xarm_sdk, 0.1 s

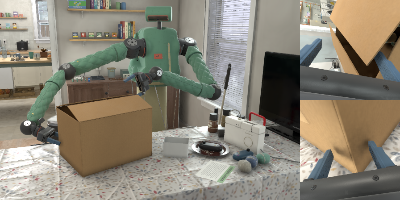R 690 -819 86, 44 84 -31, 89 -46 1, 73. L 692 -422 352, 28 -88 -38, -11 36 -93, 110. Camera 2283 -823 709, -92 31 -25, 31 95 0
right.set_servo_cartesian([689.9, -819.3, 85.8, 178.9, -71.9, 63.4])
right.set_gripper_position(564)
left.set_servo_cartesian([691.8, -422.0, 352.4, -112.1, 0.0, -162.4])
left.set_gripper_position(850)

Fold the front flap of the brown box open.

right.set_servo_cartesian([690.0, -819.0, 86.1, 179.9, -72.0, 62.5])
right.set_gripper_position(541)
left.set_servo_cartesian([694.8, -433.0, 347.5, -112.1, 0.0, -162.3])
